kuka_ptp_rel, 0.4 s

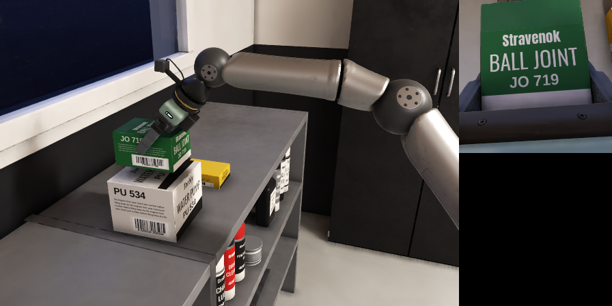R joints 39 45 60 59 -43 54 -173, 780 -114 539, 65 3 -76, 5 -100 1, 99. Torso joints 497. Camera 317 641 877, 32 -86 -39, -94 -35 0

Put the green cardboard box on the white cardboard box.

PTP_REL {A1 0.55, A2 0.18, A3 -0.18, A4 1.08, A5 -0.05, A6 -1.07, A7 0.11}
GRIP(94.1)
